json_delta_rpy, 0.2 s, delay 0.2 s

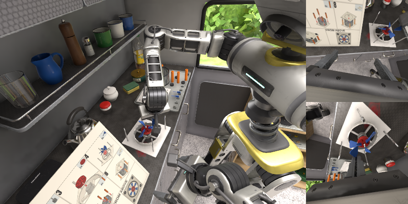R 390 -162 993, 5 -46 -89, 99 11 -1, 3. L 389 106 1002, 43 -47 -77, -74 -67 0, 110. Base. Camera 441 306 1491, -10 -74 -66, -98 20 -8

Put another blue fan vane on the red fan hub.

{"right": {"position": {"x": 4.2, "y": 4.9, "z": -11.2}, "rotation": {"roll": 0.4, "pitch": 0.0, "yaw": 2.5}, "grip": 0.00}}
